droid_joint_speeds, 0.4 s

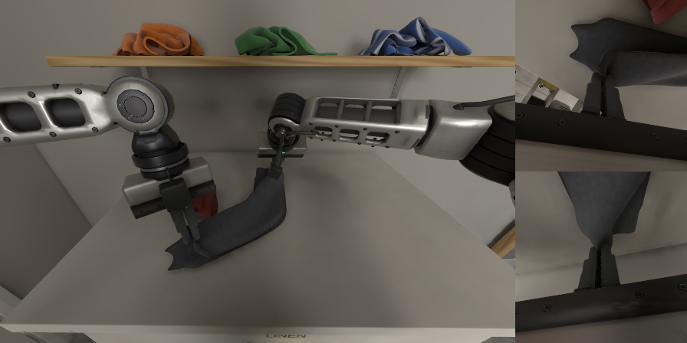R joints 102 21 -97 87 -115 74 -108, 595 -57 863, 61 -1 -79, 1 100 -1, 4. L joints 109 43 -93 117 116 -88 104, 338 114 863, -13 -12 -98, 50 -87 4, 4. Torso joints 224. Base. Head 0 32. Camera 130 0 1119, 85 0 -53, 0 -100 0

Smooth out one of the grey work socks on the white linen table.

[-0.09, -0.12, -0.05, -0.14, -0.08, -0.08, 0.03, 0.96, -0.11, 0.09, -0.07, -0.01, -0.13, 0.04, -0.11, 0.96, 0.000, 0.000, 0.000, 0.000, 0.00, 0.00]
